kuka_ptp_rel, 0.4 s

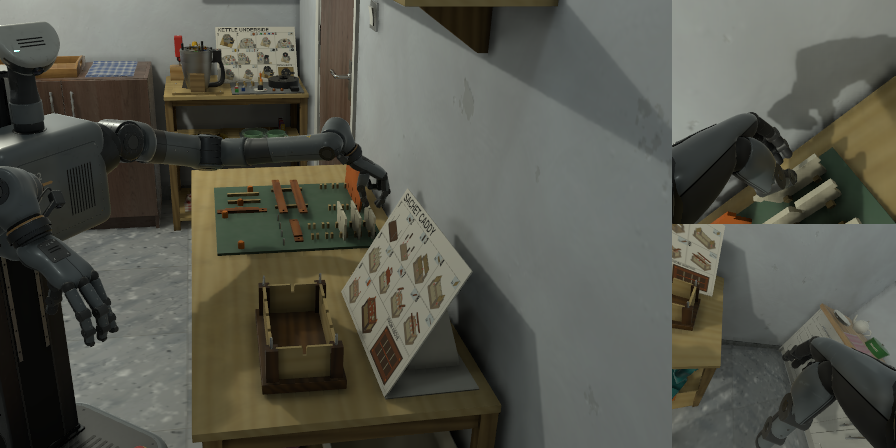R joints 25 65 5 124 62 -98 35, 535 -335 273, 0 0 -100, 100 0 0, 96, tips 17 -13 122, 29 106 123, 6 107 125, -18 107 121. L joints 7 69 9 77 50 -66 27, 519 709 107, 0 0 -100, -78 -63 0, 16, tips 17 -30 124, 25 -63 125, 6 -63 125, -13 -40 67. Torso joints 540. Base. Camera 1363 -1011 879, -45 80 -40, 87 49 2

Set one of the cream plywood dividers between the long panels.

L: PTP_REL {A1 -0.23, A2 -0.23, A3 0.06, A4 0.04, A5 -0.20, A6 0.32, A7 0.10}
L: GRIP(16.6)
